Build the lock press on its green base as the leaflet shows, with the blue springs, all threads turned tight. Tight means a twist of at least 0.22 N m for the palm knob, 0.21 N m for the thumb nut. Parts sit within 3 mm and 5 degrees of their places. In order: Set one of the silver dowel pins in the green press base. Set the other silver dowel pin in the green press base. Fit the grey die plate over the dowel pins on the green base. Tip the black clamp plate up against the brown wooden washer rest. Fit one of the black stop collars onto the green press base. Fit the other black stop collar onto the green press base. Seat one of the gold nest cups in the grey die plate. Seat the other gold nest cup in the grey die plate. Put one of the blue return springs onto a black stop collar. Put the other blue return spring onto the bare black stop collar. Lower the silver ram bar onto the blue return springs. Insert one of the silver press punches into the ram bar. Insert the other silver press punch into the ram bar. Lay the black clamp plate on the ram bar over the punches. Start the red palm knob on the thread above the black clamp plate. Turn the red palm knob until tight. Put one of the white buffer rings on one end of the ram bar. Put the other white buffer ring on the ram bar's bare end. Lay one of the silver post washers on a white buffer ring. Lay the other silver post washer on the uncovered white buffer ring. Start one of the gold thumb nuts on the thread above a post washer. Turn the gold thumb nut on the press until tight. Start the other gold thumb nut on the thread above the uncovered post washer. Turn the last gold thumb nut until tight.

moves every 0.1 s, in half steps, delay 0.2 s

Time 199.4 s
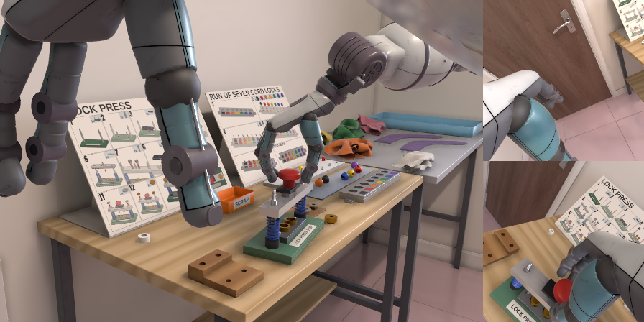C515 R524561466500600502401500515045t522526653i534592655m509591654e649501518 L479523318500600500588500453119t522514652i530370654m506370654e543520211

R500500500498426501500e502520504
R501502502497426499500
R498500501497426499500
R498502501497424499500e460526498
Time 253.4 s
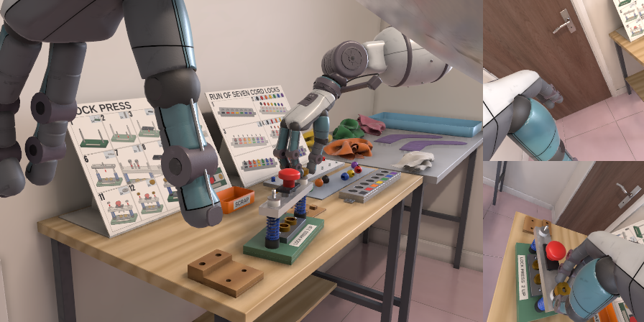C515 R534563485500600501410500457019t522538653i534577654m509578654e665498518 L479523318500600500588500453119t522514652i530370654m506370654e543520211

R499502498501566502500e505536507
R497500499500570500500e490534507
R497502499500576500500e477536508
R497502499501582502500e459526505
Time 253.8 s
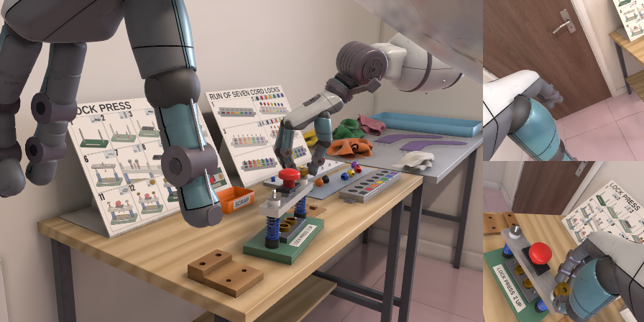C515 R534563484499600500400499503019t522538653i534577654m509578655e669504519 L479523318500600500588500453119t522514652i530370654m506370654e543520211

R499500498503588501500
R499502498502596499500
R497502499502602499500e394468486
R497502499501608497500
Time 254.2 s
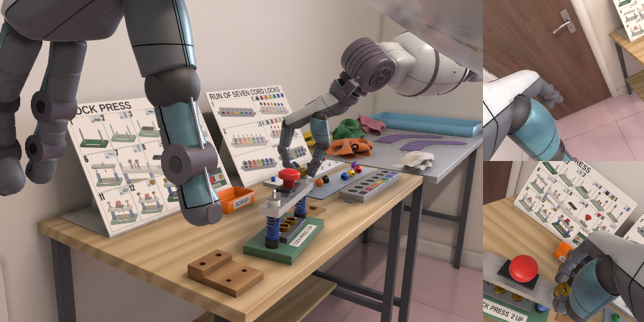C515 R533563484498600500425499566019t522538653i534577654m509578655e658507520 L479523318500600500588500453119t522514652i530370654m506370654e543520211

R499500498501612497500e370466471
R498502496501614497500e371462464
R498502496503614497500e383438454
R499502498502614495500e391422444
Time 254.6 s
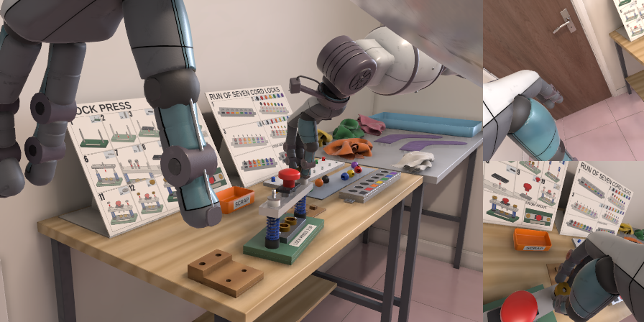C515 R533564484497600499483500598019t522538653i534577654m509578655e640503517 L478524318500600500588500453119t522514652i530370654m506370654e543520211

R499500498500614496500e407418440
R499500498500616496500e422434444
R499500498501598497500t499508498i499496499m500494498e440448452
R499500498499556498500t500501500i500499500m500499500
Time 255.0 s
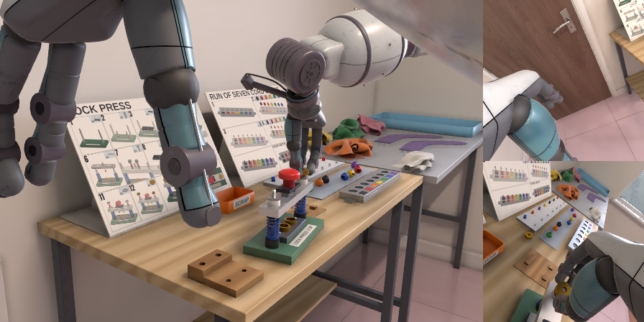C515 R533564484498600501559501581019t522539653i534577654m509579655e620490508 L478524318500600500588500453119t522514652i530370654m506370654e543520211

R501500497499502498500t500499500i500501500m500500499e493484490
R501502497497444499500t500499500m500500499e521484504
R501502497499404498500t500499500i500501500m500501500
R501500497499388498500e567490526
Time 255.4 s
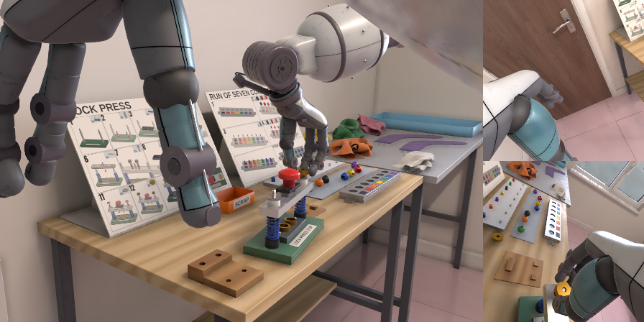C515 R532564484499600501578500562022t522537653i534579654m509580655e613483502 L478523318500600500588500453119t522514652i530370654m506370654e543520211

R501502497499384498500t500496500i500503500m500504501e586522544
R501502497498384501500m500504500e602556556
R502502499498386501500i499503500e617574561
R503500501498386501500i500501500
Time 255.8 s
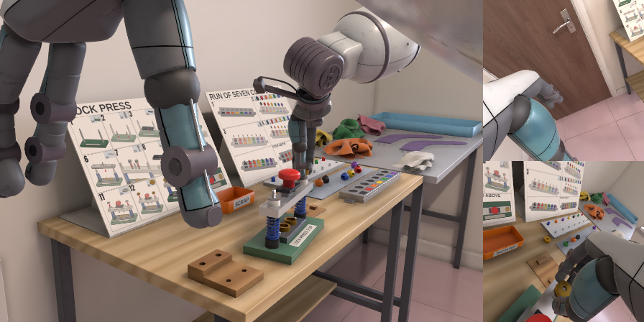C515 R533564483501600501510499599027t522535653i534581654m509583655e625482507 L479524318500600500588500453119t522514652i530370654m506370654e543520211

R503498501499388503500i500499500e629548536
R503498501497394503500t500499500i500499500
R503498501496402502500i500501500
R502502504496410502500m500499500e583540512
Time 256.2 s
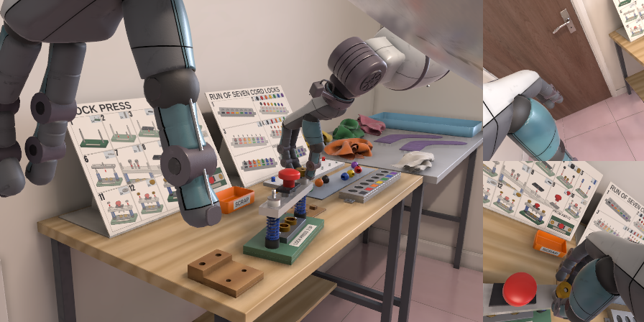C515 R533564483500600502429499570030t522533653i534582654m509585655e654496518 L479523318500600500588500453119t522514652i530370654m506370654e543520211

R502502504496418502500
R501500502496422502500
R501500502496424500500
R499500503496428500500
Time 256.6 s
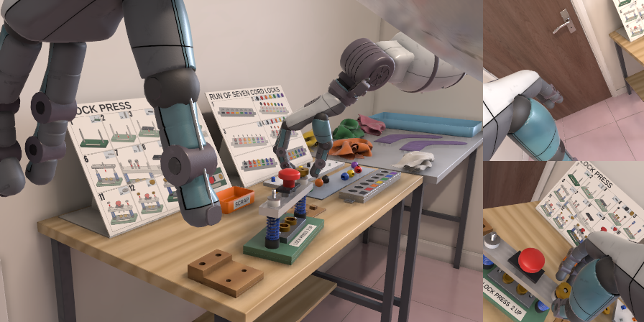C515 R533564484500600502403499524031t522532653i534584654m509584655e665502519 L478524318500600500588500453119t522514652i530370654m506370654e543520211

R499500503496430500500
R499500503496428500500
R499500503496426500500
R498500501497426499500e460512502
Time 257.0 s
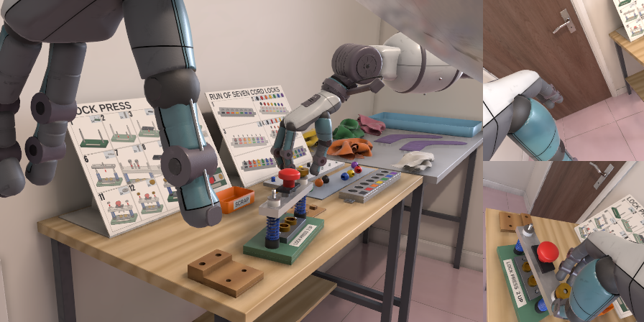C515 R534564484499600502404500472031t522532653i534584654m509584655e668507520 L478524318500600500588500453119t522514652i530370654m506370654e543520211

R498500501497422497500
R498498501497414497500e428506498
R498500501497408497500
R498500501498398496500e396502490
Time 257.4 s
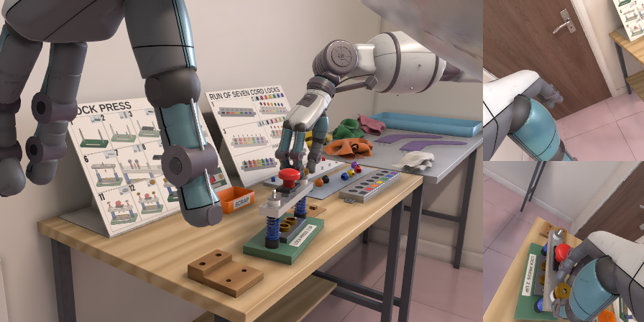C515 R534564485498600502433500426031t522532653i534584654m509584655e661510520 L479523318500600500588500453119t522514652i530370654m506370654e543520211

R498500501500390496500
R496498500500384496500e376494475
R496498500499384494500
R497498499501384493500e385492464
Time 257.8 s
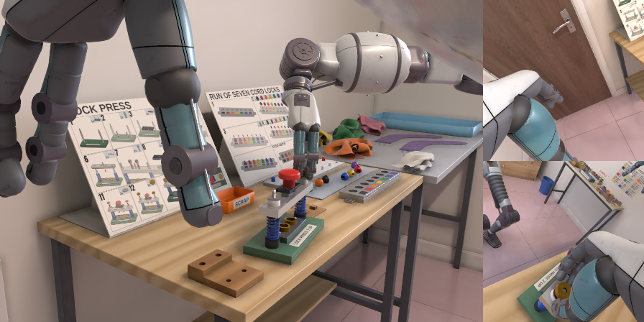C515 R534564485497600501500501400031t522532653i534584654m509584655e643511519 L479524318500600500588500453119t522514652i530370654m506370654e543520211

R497498499502386495500e397488463
R497498497503386497500e415450458 Le496502502
R497496497503386497500t500502500i499499500m500497499e432410453
R499494498505384496500t500505500i499495500m500495499e446396451
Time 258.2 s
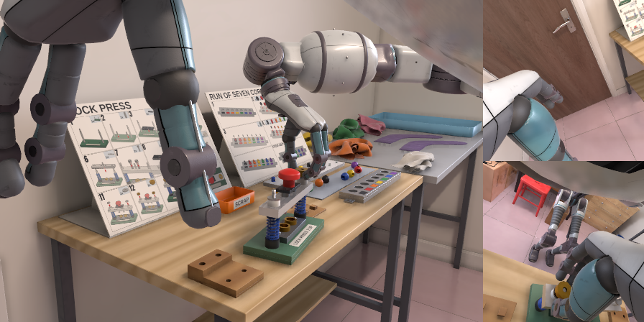C515 R533565485498600500580502440031t522532653i534584654m509584655e618507511 L478524318500600500588499453119t522514652i530370654m506370654e543520211

R502494499504398494500t500509500i500492500m500495500e466418460
R502496499502440495500t500504500i500494500m500501500
R501500502501480497500t500499500i500501500m501500500
Rt500507498i499500500m500497499
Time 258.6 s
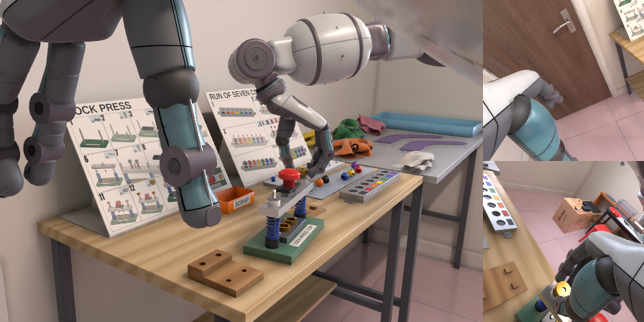C515 R533564485500600500600500503022t522536654i534578655m509580655e610492504 L478524318500600500588500453119t522514652i530370654m506370654e543520211

Rt500511497i499497499m500494498
R499498498500514500500t500507498i500498499m500496499
R500498500500552500500t501508498i500498499e503502503
R501498502501588502500t501509497i500498499m500495498
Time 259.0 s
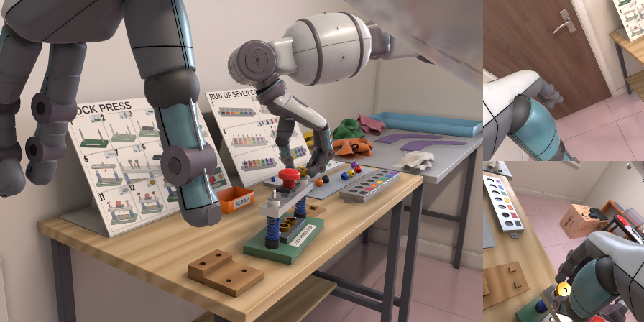C515 R533564485500600500600500503021t522537653i533578654m509580654e610492504 L478524318500600500588500453119t522514652i530370654m506370654e543520211

R503498501501606502500t500511497i499496499m499494498e532508519
R503500501498610501500t501512497i499495499m499492497e550510526
R503498501498610501500t501514496
R503498501499610503500t501515496i499495499m500492497e585530542
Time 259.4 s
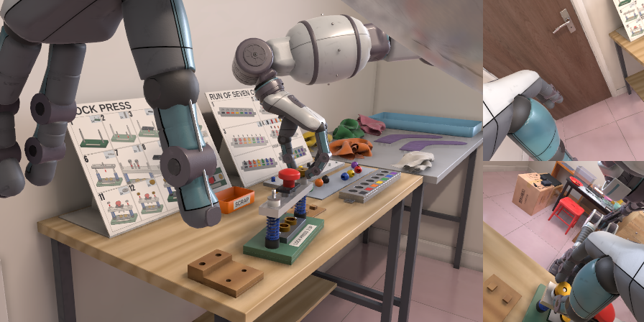C515 R533564485500600501578501437020t522538653i533577654m509580654e616493507 L478524318500600500588500453119t522514652i530370654m506370654e543520211

R502500499497610503500i499494498e598550547
R502498499497610503500i499493498m500491497
R502498499497610503500t500515496
R500498500499608503500e614506523
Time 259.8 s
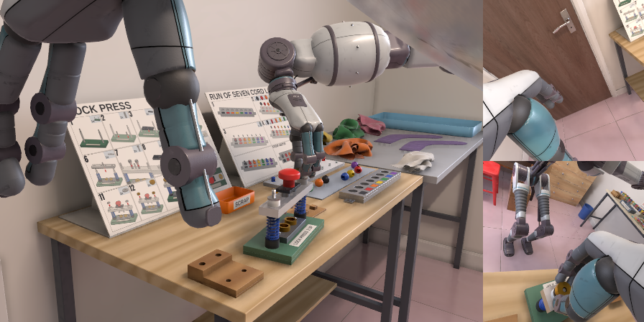C515 R533564485501600501521501402019t522539653i533577654m509580654e629499513 L479524318500600500588500453119t522514652i530370654m506370654e543520211

R500498500500606504500
R500498500500600504500e599490508
R500500500498590505500
R500500500500582504500e571480498
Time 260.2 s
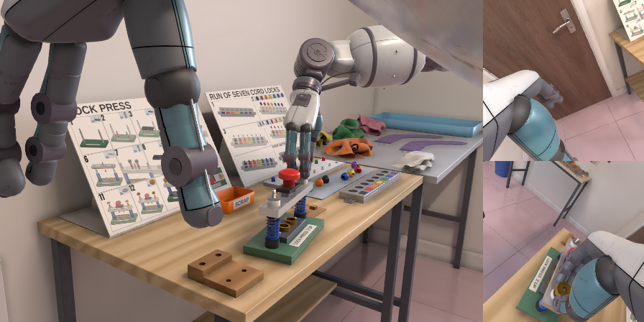C515 R534564485501600501448502415019t522539653i533577654m510580654e651501518 L479524318500600500588500453119t522514652i530370654m506370654e543520211

R500500500500576504500
R497500499501570502500e539496499
R497500499501568502500e528518503
R497500499501566502500e520530507
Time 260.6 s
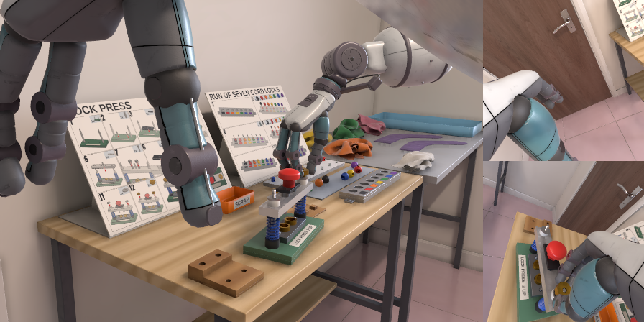C515 R534564484500600500408500462019t522538653i533577654m510580654e667498518 L479523318500600500588500453119t522514652i530370654m506370654e543520211

R500500500501568502500e505536507
R497500499500570500500e491540508
R497500499501574502500e477540508
R497500499501580502500e462540508
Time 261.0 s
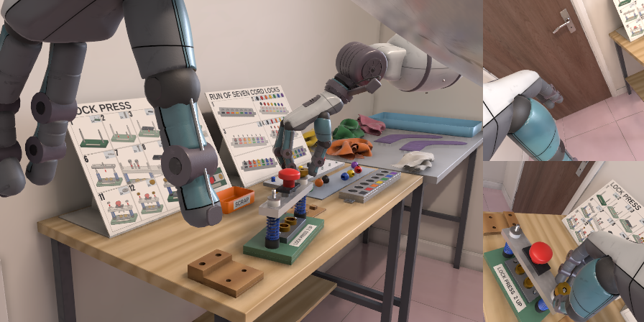C515 R534564484500600500400500509019t522538653i533576654m509580654e668505520 L479523318500600500588500453119t522514652i530370654m506370654e543520211

R497500499502588499500e437534505 Le500500500
R497500499502598499500
R498500496502604499500
R498500496502608499500e380462479
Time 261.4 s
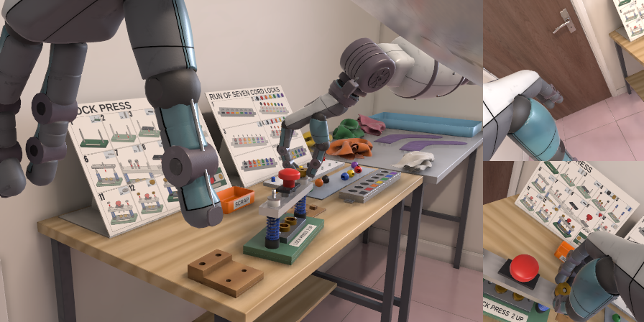C515 R533564484499600500419500558019t522538653i533576654m509580654e661511521 L479523318500600500588500453119t522514652i530370654m506370654e543520211

R499500498501610497500e375454471
R498500496503610497500e378442463
R498502496503610497500e384424452
R499500498502610495500e396412444
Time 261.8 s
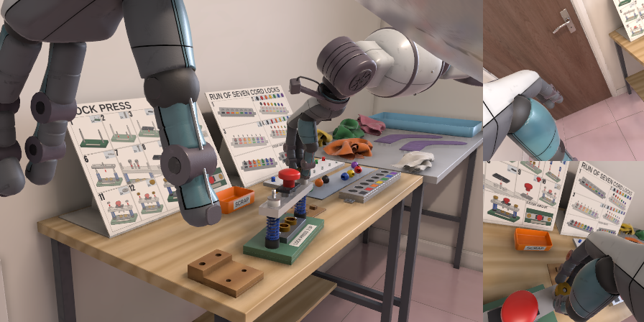C515 R533564484497600499491501600019t521539653i533577654m509580654e634503516 L478524318500600500588500453119t522514652i530370654m506370654e543520211

R499500498500610496500t502515495i499495498m499489496e407414440
R499500498500594496500e430430447
R501500497501566497500e456452462
R502500499499544498500
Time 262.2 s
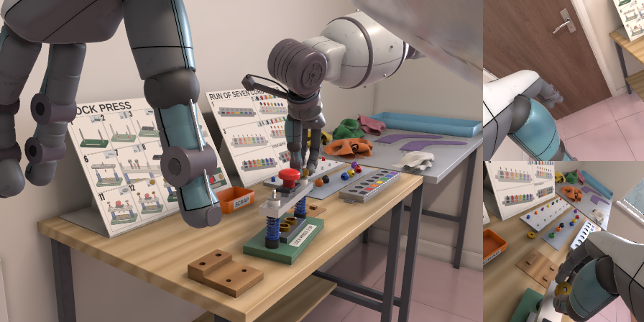C515 R532564484498600501555501583019t522539653i533577654m509580654e620491508 L478524318500600500588500453119t522514652i530370654m506370654e543520211

R502500499499534498500
R501500497499532498500e480482483
R500502496499532498500e476424454
R501500497497532499500t500511497i499495499m499492497e472382425
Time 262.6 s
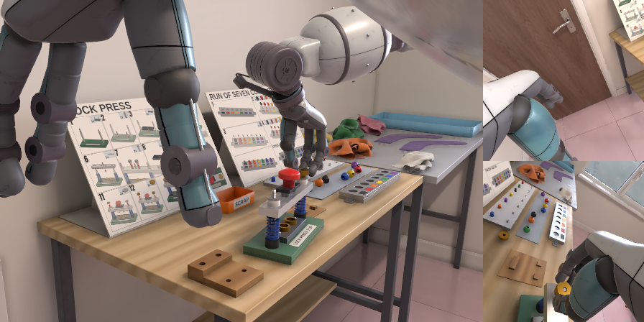C515 R532565484499600501580500560019t523539652i533578654m509580654e613484502 L478523318500600500588500453119t522514652i530370654m506370654e543520211

R502498499498522501500t500504499i500498499m500497499e480408437
R500498500500502500500t499500500i500501500m500501500
R502500499499456498500t499499500e521526528
R501500497497412499500t499499500m500501500e548550556
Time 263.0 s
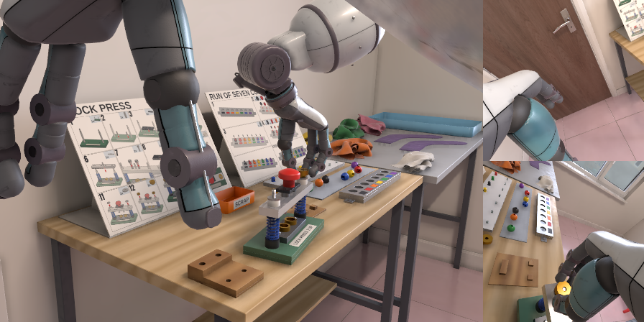C515 R532565484499600501588500547020t523538653i534578654m509580654e609469493 L478524318500600500588500453119t522514652i530370654m506370654e543520211

R502502499497388499500t499499500i499500500e570556566
R501500497500382500500t499498500i500501500m500503500e582558565
R502500495500382500500t499498500i500502500e597568569
R502500495498382501500t500498500i500501500e610584570
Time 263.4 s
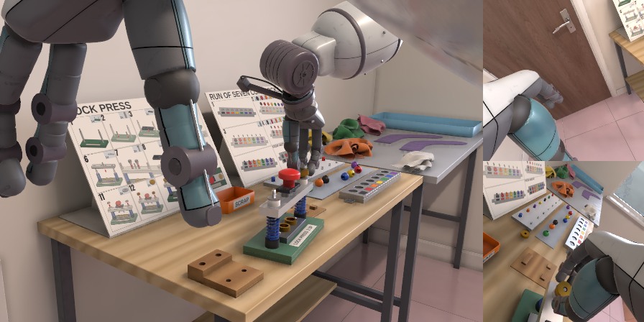C515 R532564484500600500536500593025t523536653i533580654m509583655e621479504 L479523318500600500588500453119t522514652i530370654m506370654e543520211

R504500498498382501500e623584563
R505502502498382501500
R503500501499388503500i500499500m500499500e628550535
R503498501499394503500
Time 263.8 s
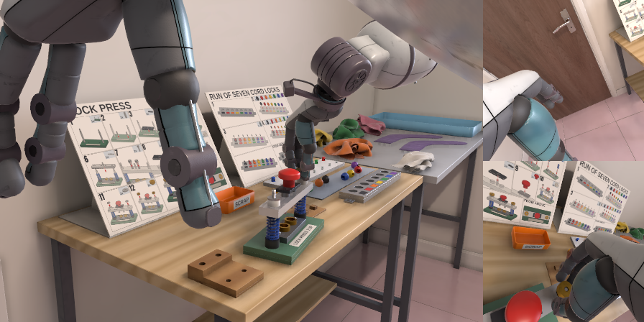C515 R533564483501600500466500594028t522535653i533582654m509585655e637491513 L478524318500600500588500453119t522514652i530370654m506370654e543520211

R504498500499402503500t499498500i500501500e600536514
R503500503498410501500i500502500
R501500502496416502500
R501500502496420502500
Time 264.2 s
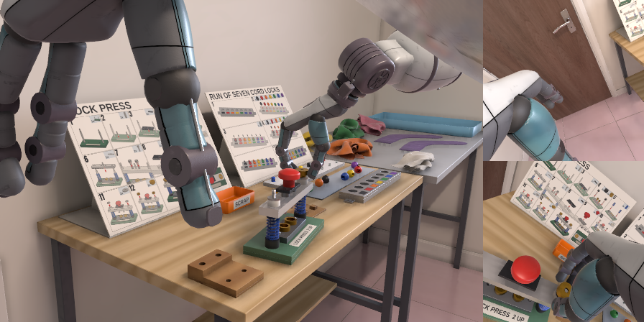C515 R533564483500600502412499548029t522534653i533582654m509584655e659500519 L479523318500600500588500453119t522514652i530370654m506370654e543520211

R499500503496424502500i500501500
R501500502498426501500t500499500
R501500502498424501500e496538506
R499498503498424501500
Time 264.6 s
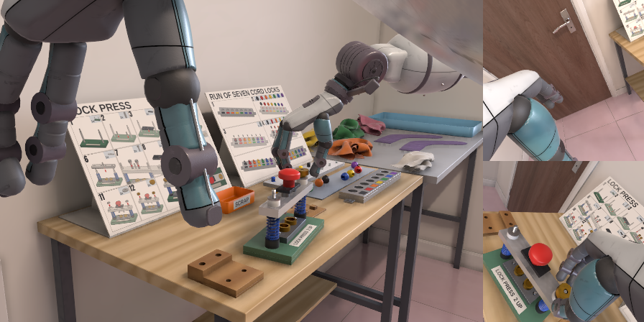C515 R533564484500600501400500495030t522533653i533583654m509584655e668506520 L479523318500600500588500453119t522514652i530370654m506370654e543520211

R499500503498424501500
R499500503498420501500
R501500502497414499500e440510502
R499500503499410498500
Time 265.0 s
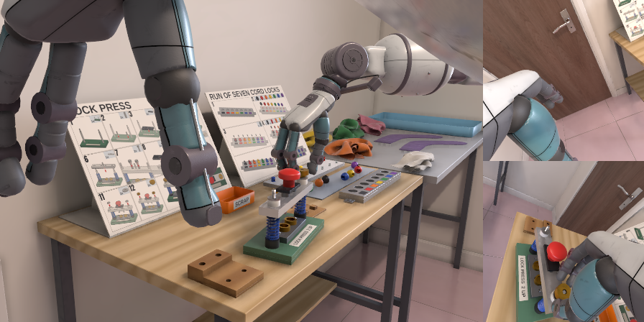C515 R534564484499600501417500445031t522532653i533584654m509584655e665512521 L479523318500600500588500453119t522514652i530370654m506370654e543520211

R496500502499400498500e405504493
R496500502499390498500
R496500502499384498500e376500479
R498500501501382497500e377492472
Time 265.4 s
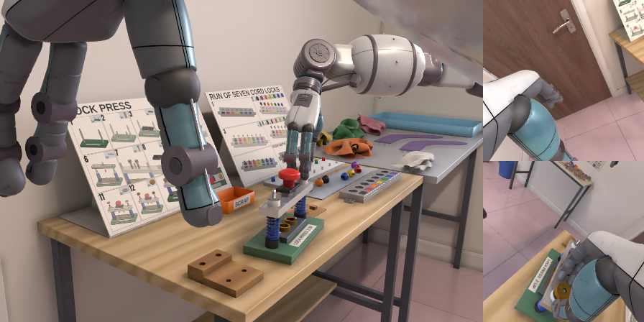C515 R534564485499600501468500405031t522532653i533584654m509584655e651514520 L479523318500600500588500453119t522514652i530370654m506370654e543520211

R497498499501380497500
R497498499501380497500e391488464
R496502500503382497500e407452459
R496498500503382497500m500498500e423404452 Le502500499
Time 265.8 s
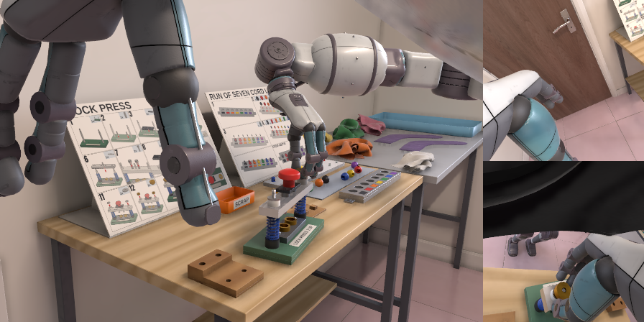C515 R533564485498600500549501413031t522532653i533584654m509584655e628514516 L478523318500600500588500453119t522514652i530370654m506370654e543520211

R497494499503382497500t500504500i500497500m500495500e439388450
R501496497503388497500t500507501i500493501m500495500e459400455
R502496499503424497500t500509501i500491501m500500499
R501498502502466499500t500501499i500502499m500499499
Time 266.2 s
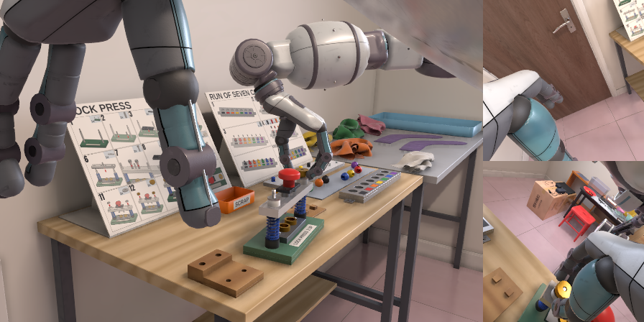C515 R533565485499600500599501486025t522535653i533581655m509581655e611495505 L478524318500600500588500453119t522514652i530370654m506370654e543520211

Rt500507497i499500498m500496498
Rt501513495i499497498m500493498
R502498499500506500500t501511497i500497499m500495499
R502498499500540500500t501511497i500496499m500493498e505498502
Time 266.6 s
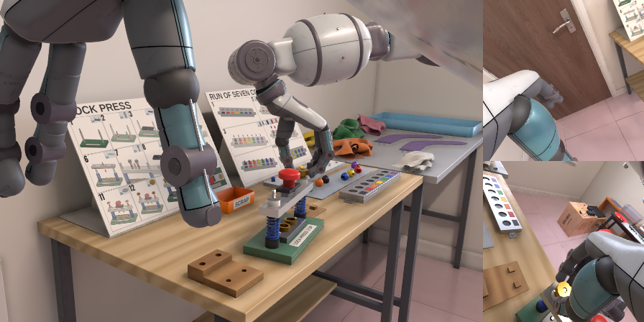C515 R533564485499600500600501500022t521537653i533579654m509579654e610493504 L478524318500600500588500453119t522514652i530370654m506370654e543520211

R503498501500580500500t501513497i500495499m499492498
R501498502500604500500t501515496i499495499e531508517
R502500504498608501500e547506523
R503498501499610503500t502516496i499494499m500491497
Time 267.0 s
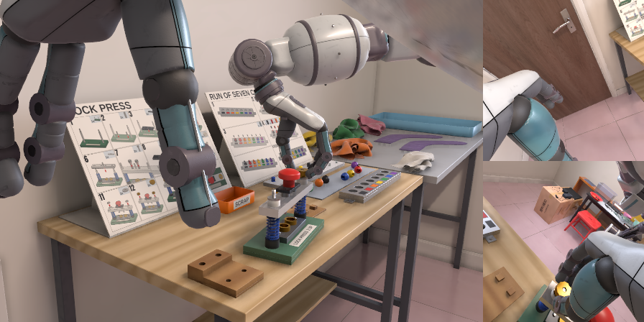C515 R533564485500600501593501464021t522537653i534578654m509579654e612493505 L478524318500600500588500453119t522514652i530370654m506370654e543520211

R503498501499610503500e585530542
R503500501497610503500
R503500501497610503500e608544543
R502500499497610503500
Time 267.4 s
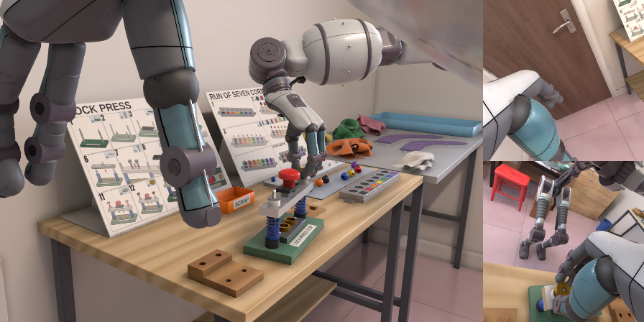C515 R533564485501600502542501409020t522538653i533578654m509579654e623496511 L478524318500600500588500453119t522514652i530370654m506370654e543520211

R502500499497610503500e620516527
R500500500500608504500
R500500500500602504500e602492509
R500500500500592504500
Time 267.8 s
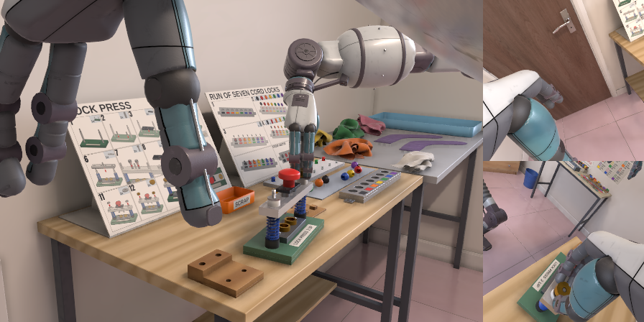C515 R534564485501600501466501406020t522538653i533578654m509579654e645502518 L479524318500600500588500453119t522514652i530370654m506370654e543520211

R500500500500580504500
R500500500500570504500
R499500498499566503500e543496499
R499500498501566502500e531512502
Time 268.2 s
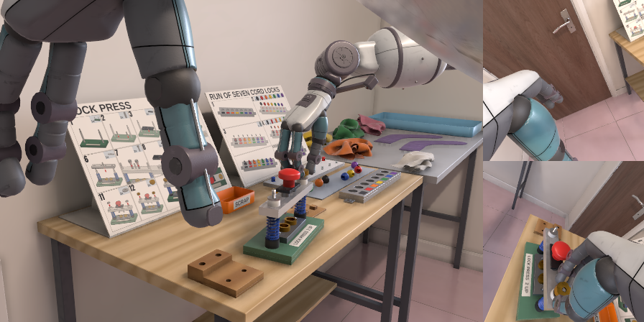C515 R534564485500600501418500443020t523537653i534578654m509578654e662500519 L479523318500600500588500453119t522514652i530370654m506370654e543520211

R499500498501566502500e519528505
R499500498501568502500e507534506
R497500499500572500500e494534507
R497500497500574500500e479536507
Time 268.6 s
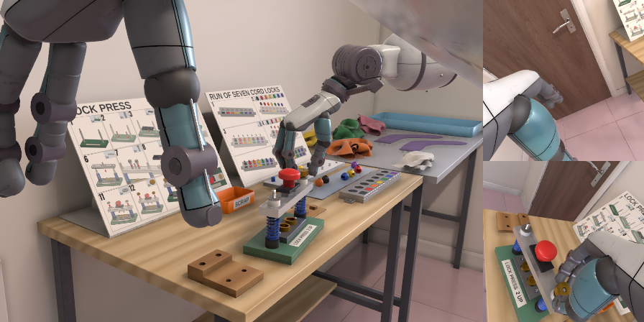C515 R534564485500600500400500493020t522538653i533578654m509578654e669504519 L479523318500600500588500453119t522514652i530370654m506370654e543520211

R497500497501578502500e468532507
R497500499503584501500
R499500498502590499500
R498502496501598497500e405470491
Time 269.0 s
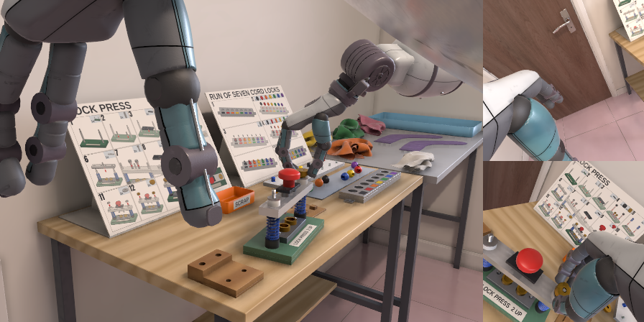C515 R533564484499600500412499547020t522537653i533578654m509578654e663509520 L479523318500600500588500453119t522514652i530370654m506370654e543520211

R497502497501604497500
R497500497503608497500e374464475
R498502496503610497500
R498502496503610497500e381454462
